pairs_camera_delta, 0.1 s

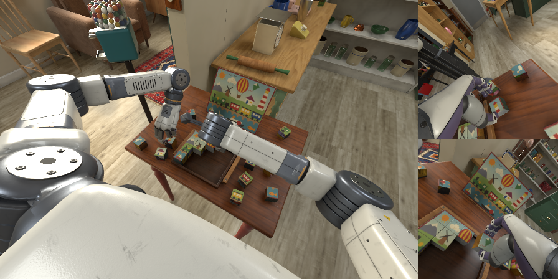R 49 10 656, 0 59 81, 45 -72 52, 33, tips 16 21 124, 24 69 125, 6 70 125, -10 43 56, -22 42 51. L -164 -20 702, 0 59 81, 39 -74 54, 44, tips 15 -17 125, 24 -76 125, 6 -76 125, -10 -40 66, -21 -40 59. Camera 629, 0 -59 -81

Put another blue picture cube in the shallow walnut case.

R: position x=-1 y=-3 z=+3 rotation rx=+0.0 ry=+2.4 rz=+3.2 grip=-15 thumb thumb_x=+1 thumb_y=+15 thumb_z=-3 index index_x=-1 index_y=-9 index_z=-2 middle middle_x=+0 middle_y=-6 middle_z=-2 ring ring_x=+0 ring_y=+0 ring_z=+0 little little_x=+1 little_y=-1 little_z=+0 | L: position x=+0 y=+0 z=+0 grip=+1 thumb thumb_x=+0 thumb_y=+0 thumb_z=+0 index index_x=+0 index_y=+1 index_z=+0 middle middle_x=+0 middle_y=+0 middle_z=+0 ring ring_x=+0 ring_y=+0 ring_z=+0 little little_x=+0 little_y=+0 little_z=+0
